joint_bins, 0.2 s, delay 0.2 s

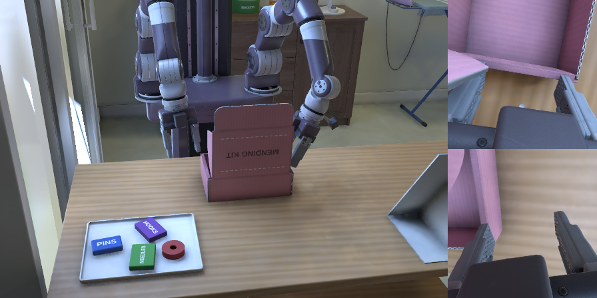R joints -6 17 6 123 13 25 -13, 414 -130 876, 16 11 -98, 14 -99 -9, 70. L joints 11 25 18 103 34 45 -129, 431 174 843, -1 -41 -91, -100 1 0, 80. Torso joints 593. Base. Camera 1639 -242 1514, -87 16 -46, 18 98 1

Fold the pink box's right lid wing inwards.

140 152 124 97 132 139 101 189 128 128 128 128 128 128 128 218 128 128 128 128
